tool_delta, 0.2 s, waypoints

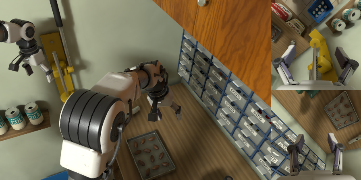R 116 632 521, 35 94 1, -90 33 28, 61. L -399 606 709, 0 100 0, -92 0 40, 96. Camera 710, -1 69 72, 100 1 0

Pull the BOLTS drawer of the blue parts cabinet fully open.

R483472529527489489490 L500500500
